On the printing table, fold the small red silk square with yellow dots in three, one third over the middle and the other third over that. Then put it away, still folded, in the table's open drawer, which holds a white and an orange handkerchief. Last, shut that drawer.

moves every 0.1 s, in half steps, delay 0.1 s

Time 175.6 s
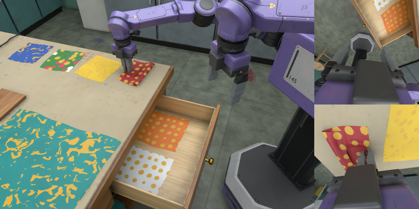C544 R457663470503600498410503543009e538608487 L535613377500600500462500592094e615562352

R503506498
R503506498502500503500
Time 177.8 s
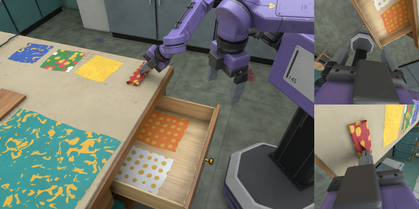C544 R473658462439574529433433531002e554601514 L535613377500600500462500592094e615562352

R509496495484500467500
R504492499481500459510
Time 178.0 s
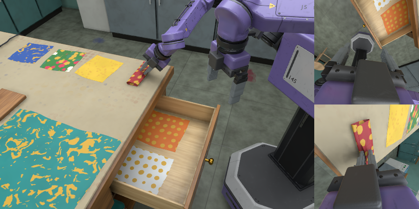C544 R475658461446580526428440534012e554601514 L535613377500600500462500592094e615562352

R498484501476500450500
R494478502471500441528
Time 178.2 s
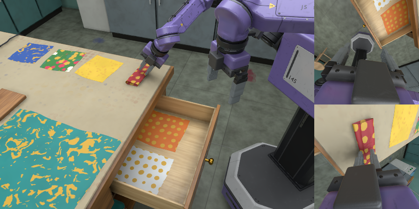C544 R475657462459589520419455538022e553601513 L535613377500600500462500592094e615562352

R490478500470500439500
R489484499470500442522
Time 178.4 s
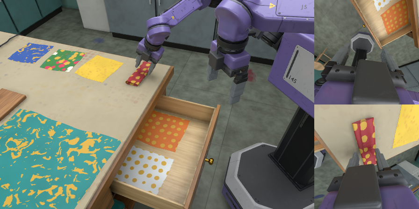C544 R474655462476596512413473541050e551599510 L535613377500600500462500592094e616562352

R492496499476500453500
R493504498482500468500
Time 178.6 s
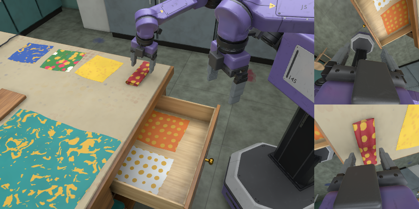C544 R473655462492600504410491542073e548599505 L535613377500600500462500592094e616562352

R497506500489500483500
hold
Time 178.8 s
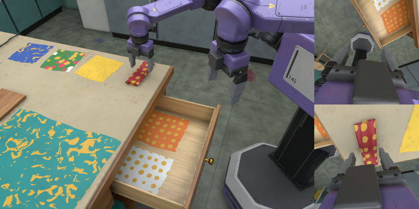C544 R473655462498600501410497543073e547599503 L535613377500600500462500592094e616562352

R500502500498500497500
R500500500
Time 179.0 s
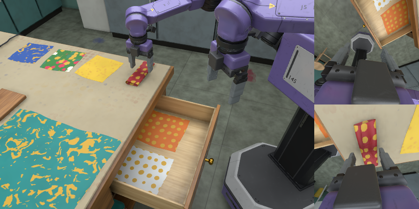C544 R473656462500600500410500543073e547600503 L535613377500600500462500592094e615562352

hold
hold
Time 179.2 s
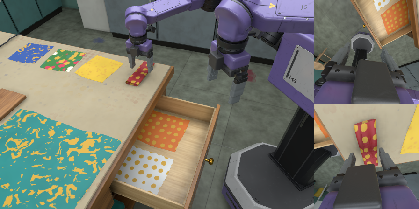C544 R473656462500600499409500542073e546600502 L535613377500600500462500592094e615562352

R494512502
R488526504
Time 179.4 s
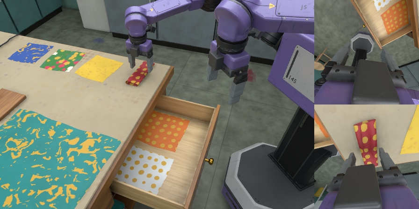C544 R473656462500600499409500542073e546600502 L535613377500600500462500592094e615562352

R488536504
R492536503
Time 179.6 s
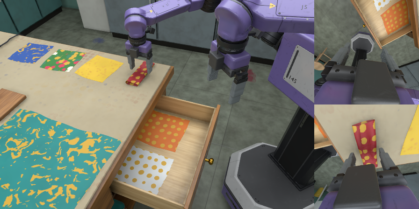C544 R472658462500600500409500542073e546601502 L535613377500600500462500592094e615562352

R498528501
R500522500
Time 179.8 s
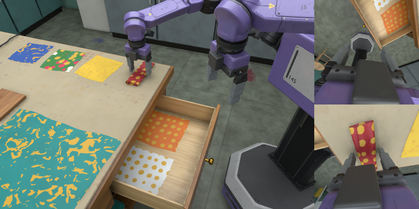C544 R471662462500600500410500543073e545602502 L535613377500600500462500592094e615562352

hold
R500506497500500500484
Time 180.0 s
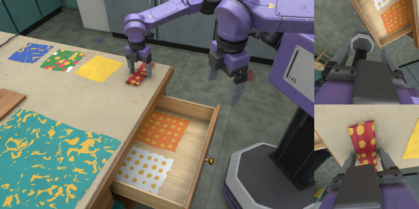C544 R471663462500600500409500542073e545603502 L535613377500600500462500592094e615562352

R499502496
R499500496500500500482
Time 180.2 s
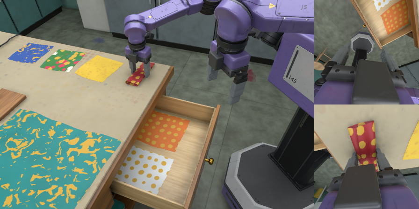C544 R471663462500600500410500543057e545603502 L535613377500600500462500592094e615562352

R498500494
R498500494500500500490
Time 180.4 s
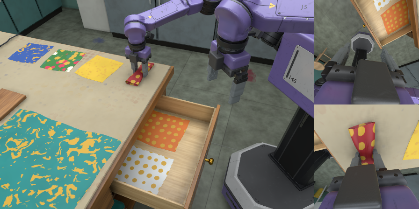C544 R471663462500600500409500543038e545603501 L535613377500600500462500592094e615562352

R496500495500500500490
R498500497500500500490
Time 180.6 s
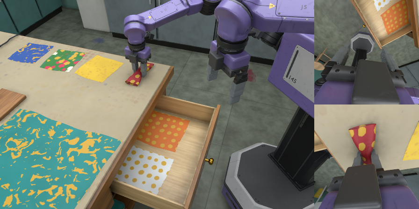C544 R471663461500600500410500543028e545603501 L535613377500600500462500592094e615562352

R498500497500500500490
R499500496500500500491
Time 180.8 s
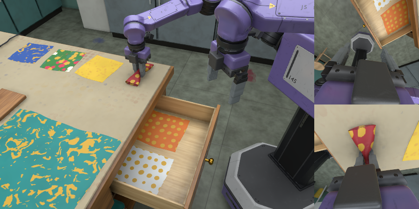C544 R471663461500600500410500543018e545603501 L535613377500600500462500592094e615562352

R499500496500500500491
R499500496500500500491
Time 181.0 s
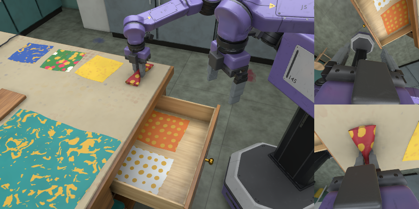C544 R470663461500600500410500543009e544603500 L535613377500600500462500592094e615562352

R498492497500500500497
R499482498
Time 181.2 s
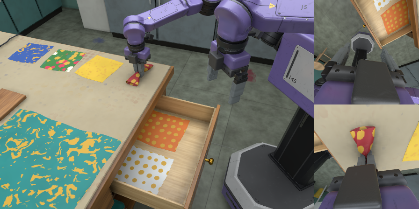C544 R470663460500600500410500543006e544603500 L535613377500600500462500592094e615562352

R503468498
R508460497
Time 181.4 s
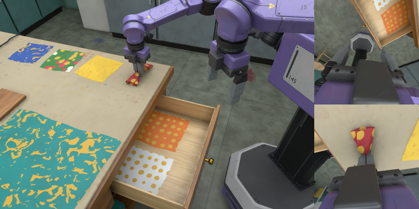C544 R470662460500600500410500543006e544602500 L535613377500600500462500592094e615562352

R513456494
R517458492
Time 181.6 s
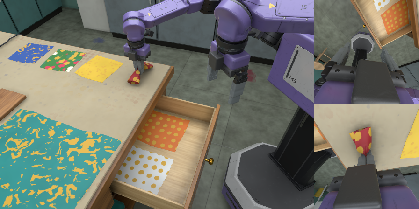C544 R471658460500600500410500543006e545601500 L535613377500600500462500592094e615562352

R515470493
hold
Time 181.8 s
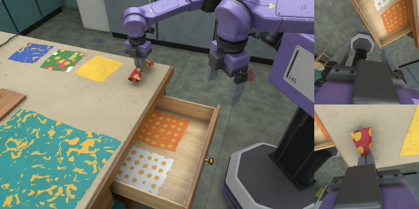C544 R472655459500600500410500543006e545600500 L535613377500600500462500592094e615562352

hold
hold
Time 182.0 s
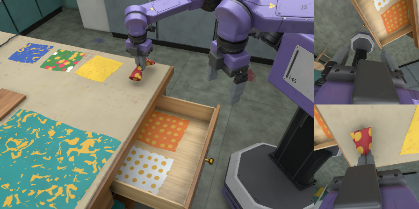C544 R473654459500600500410500543006e546599501 L535613377500600500462500592094e615562352

hold
hold
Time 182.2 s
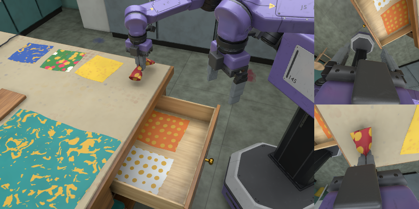C544 R473654459500600500410500543006e546599501 L535613377500600500462500592094e615562352

hold
hold
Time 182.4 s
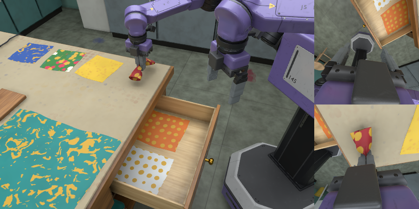C544 R473654459500600500410500543006e546599501 L535613377500600500462500592094e615562352

hold
hold
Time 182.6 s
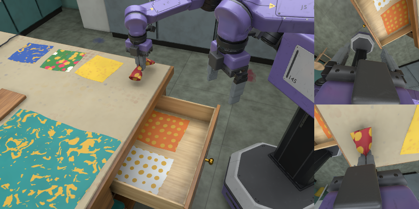C544 R473654459500600500410500543006e546599501 L535613377500600500462500592094e615562352

hold
hold
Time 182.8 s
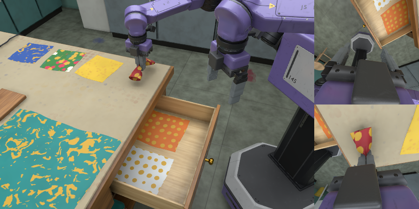C544 R473654459500600500410500543006e546599501 L535613377500600500462500592094e615562352

hold
hold
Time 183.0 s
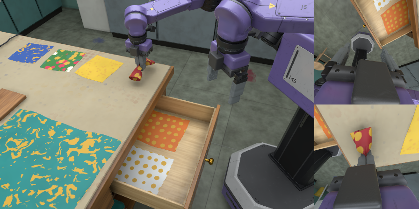C544 R473654459500600500410500543006e546599501 L535613377500600500462500592094e615562352

hold
hold
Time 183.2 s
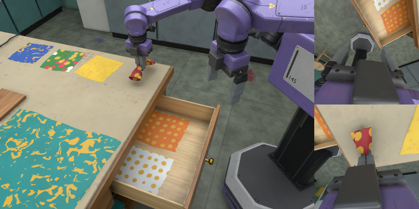C544 R473654459500600500410500543006e546599501 L535613377500600500462500592094e615562352

hold
hold
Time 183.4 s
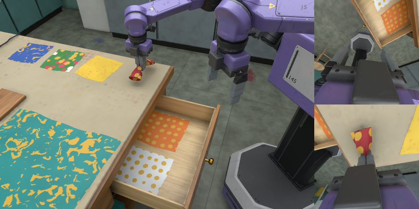C544 R473654459500600500410500543006e546599501 L535613377500600500462500592094e615562352

hold
hold
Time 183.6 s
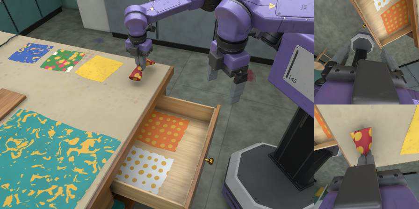C544 R473654459500600500410500543006e546599501 L535613377500600500462500592094e615562352

hold
hold
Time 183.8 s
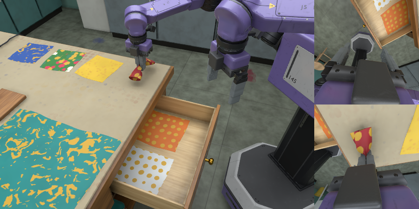C544 R473654459500600500410500543006e546599501 L535613377500600500462500592094e615562352

hold
hold
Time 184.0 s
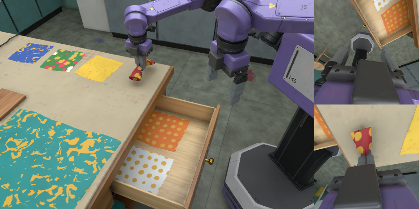C544 R473654459500600500410500543006e546599501 L535613377500600500462500592094e615562352

hold
hold
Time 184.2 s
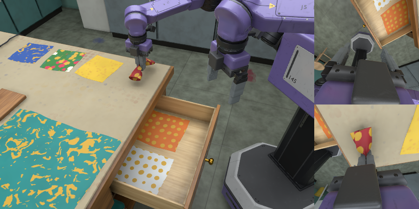C544 R473654459500600500410500543006e546599501 L535613377500600500462500592094e615562352

hold
hold
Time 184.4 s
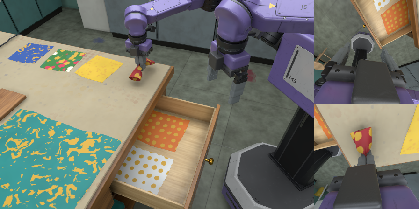C544 R473654459500600500410500543006e546599501 L535613377500600500462500592094e615562352

hold
hold
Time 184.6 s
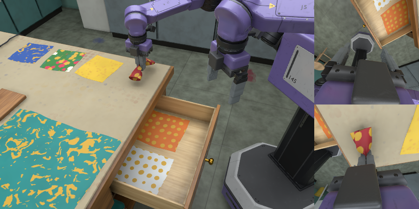C544 R473654459500600500410500543006e546599501 L535613377500600500462500592094e615562352

hold
hold
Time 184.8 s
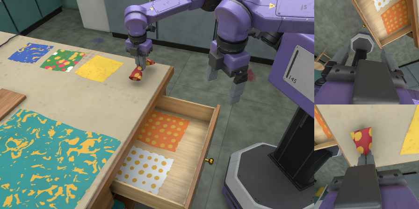C544 R473654459500600500410500543006e546599501 L535613377500600500462500592094e615562352

hold
hold
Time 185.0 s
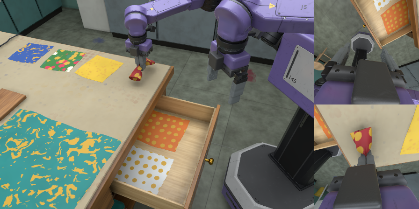C544 R473654459500600500410500543006e546599501 L535613377500600500462500592094e615562352

hold
hold
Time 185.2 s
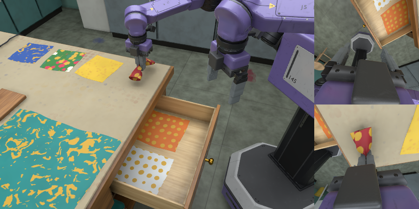C544 R473654459500600500410500543006e546599501 L535613377500600500462500592094e615562352

hold
hold
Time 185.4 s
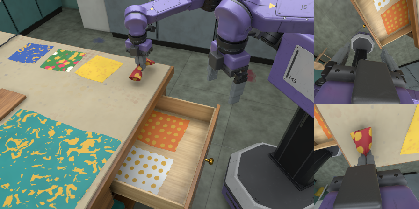C544 R473654459500600500410500543006e546599501 L535613377500600500462500592094e615562352

hold
hold
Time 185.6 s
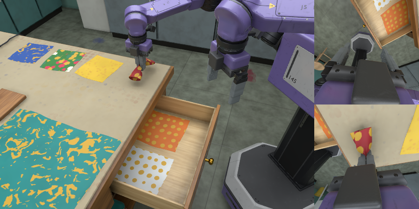C544 R473654459500600500410500543006e546599501 L535613377500600500462500592094e615562352

hold
hold
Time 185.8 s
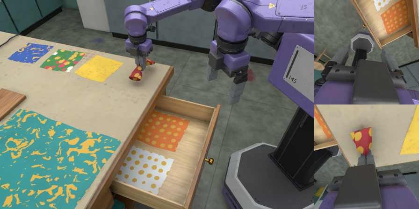C544 R473654459500600500410500543006e546599501 L535613377500600500462500592094e615562352

R506500488 L506520488500500500460
R513498472 L510540477501502502460
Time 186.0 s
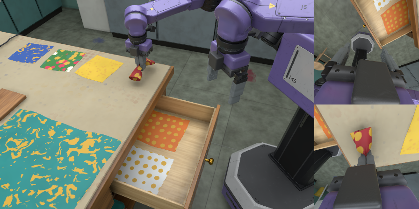C544 R473654459500600500410500543006e546599501 L535613377500600500462500592094e615562352

R525498442 L514564463505508509460
R539496413501498502500 L515576458506516518460
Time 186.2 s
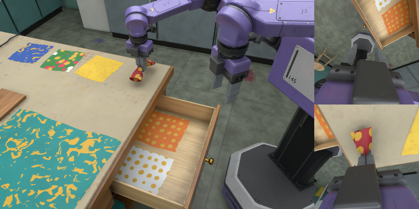C544 R474654457500600500410500543006e546599500 L536617375500600500463500593046e616561351

R548496393 L514584453508522527460
R552496382500498500500 L514584453510526533483
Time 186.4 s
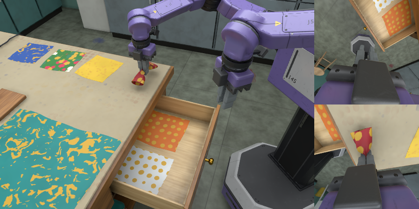C544 R477653449500600500409500542006e546598499 L537624371494600502467496594003e619560347

R554496378499498498500 L514584456510528535500
R554496378499496498500 L512582457508530537500e546506416
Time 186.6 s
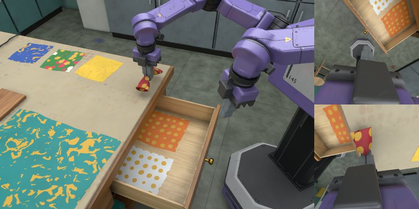C544 R482653439500600500409500542006e545597496 L538631367485599506475491596000e624559341

R556496377 L510582461507530538500
R556498377 L509582463507530538500
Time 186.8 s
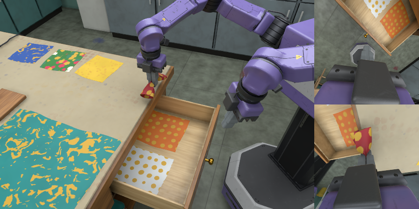C544 R488653427500600500409500540006e543595490 L540640363473596511487486598000e629560331

R556498377500498500500 L507584464505528539500
R556498377 L506586465504528540500
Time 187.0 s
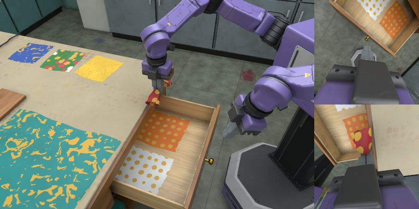C544 R493652416500600500408500540006e542595484 L540647359464592515497483599000e632561325

R554506378500496500500 L504586469501526540500
R554518381 L501586472501526540500
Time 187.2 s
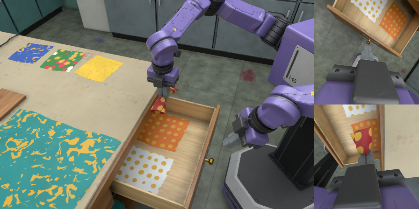C544 R498652406500600501408500540006e541594478 L541655357454587519507483598000e633563321

R549540388 L497588477499524541500
R546562397 L494588482499524541500
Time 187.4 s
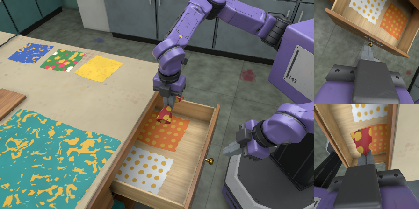C544 R501654399500600501408500539006e540594474 L541660355448583521514484598000e632563321

R537588418 L490590487497524541500
R529608439 L485588491497522541500
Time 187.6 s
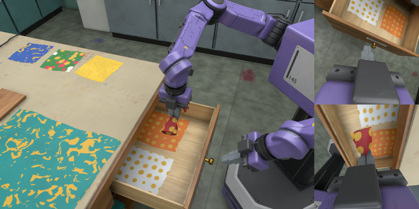C544 R505659390500600501408500539006e540596467 L540668353440576525523487596000e629564322

R517624464 L481582495495520539500
R510630480 L479574499494516538500
